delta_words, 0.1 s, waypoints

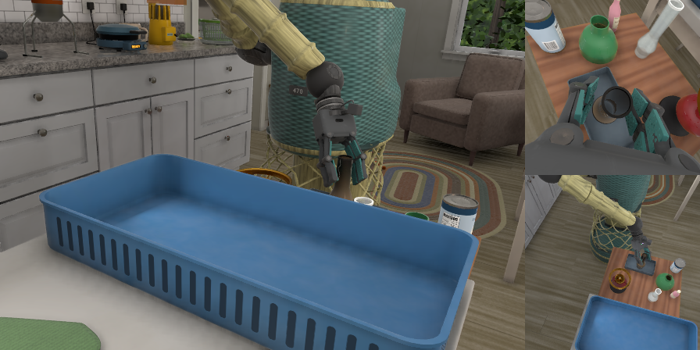R 195 336 936, 19 78 -59, -96 1 -29, 56. Camera 441, 2 35 94, 100 -5 0

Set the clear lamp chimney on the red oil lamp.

R right 1 down 1 tipaway 0
